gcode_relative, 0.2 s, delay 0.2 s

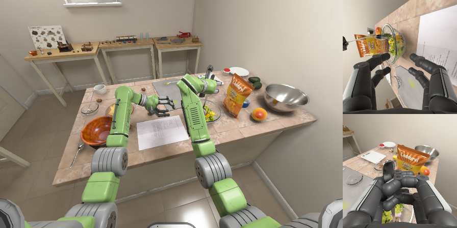R 696 -232 282, 64 -67 -39, -69 -72 11, 0, tips 20 19 122, 18 -14 88, -18 -20 93, -18 11 119. L 659 11 149, 18 -83 -53, -11 52 -85, 42, tips 19 29 147, 18 -29 147, -18 -29 147, -18 29 147. Base. Head 0 45. Camera 117 0 650, 71 0 -71, 0 -100 0

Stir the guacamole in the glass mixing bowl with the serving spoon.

T2 G91 G1 X0.0 Y0.0 Z0.0 A0.0 B0.0 C0.0 S41.5
